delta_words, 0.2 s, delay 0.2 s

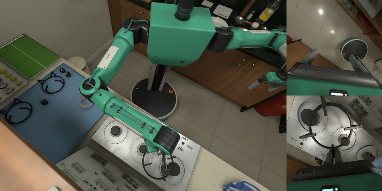R 104 649 68, -2 100 1, -97 -1 -23, 6. L 713 589 375, 0 100 0, -100 0 6, 110. Base. Camera 833, 6 89 46, 100 -7 0

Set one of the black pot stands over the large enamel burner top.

R right 77 down 8 near 27 tipnear 1 close 6 L right 0 B500500500
